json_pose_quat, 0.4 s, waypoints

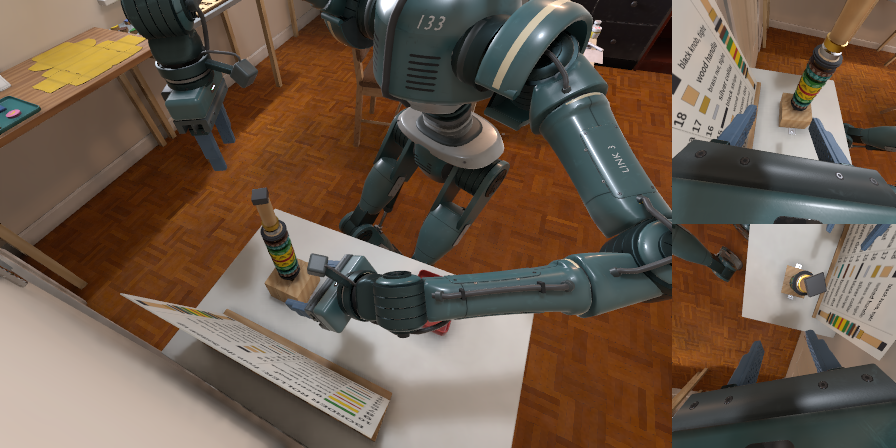R 500 -22 393, 0 1 -100, 59 80 1, 59. L 497 189 221, 27 -75 -61, -94 -34 0, 74. Base. Camera 580 454 728, -31 -53 -79, -80 59 -8
{"right": {"position": [0.500, -0.022, 0.393], "rotation": [0.000, 0.313, 0.950, 0.003], "gripper": 0.059}, "left": {"position": [0.497, 0.189, 0.221], "rotation": [0.253, 0.733, -0.516, 0.364], "gripper": 0.074}, "base": [0.000, 0.000, 0.000]}

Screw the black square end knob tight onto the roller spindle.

{"right": {"position": [0.506, -0.067, 0.398], "rotation": [-0.001, 0.313, 0.950, -0.001]}, "left": {"position": [0.498, 0.189, 0.221]}}
